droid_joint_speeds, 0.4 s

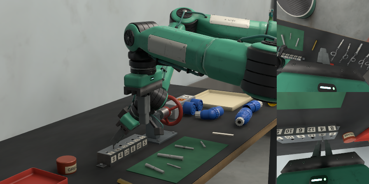R joints 101 13 -125 91 59 -70 115, 703 -84 72, 58 -26 -77, 41 91 0, 14. L joints 98 43 -90 97 -83 95 -156, 610 220 234, 0 -1 -100, 51 86 -1, 0. Torso joints 584. Camera 610 1302 559, 1 -97 -23, -100 -1 -2

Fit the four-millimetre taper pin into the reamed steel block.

[0.00, 0.05, 0.05, -0.12, 0.23, 0.11, -0.24, 1.00, 0.00, 0.00, 0.00, 0.00, 0.00, 0.00, 0.00, 1.00, 0.000]
